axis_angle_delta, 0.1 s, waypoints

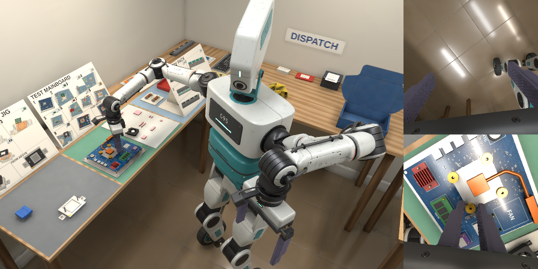R 431 -438 55, 0 0 -100, -13 -99 0, 23. L 362 447 415, 0 0 -100, 0 -100 0, 128. Base. Camera 767 748 1146, -44 -63 -64, -84 54 5

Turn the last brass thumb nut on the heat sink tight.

right position: 0.0 0.0 0.0; gripper: 0.0
left position: 0.0 0.0 -0.1
base: 0.0 0.0 0.0
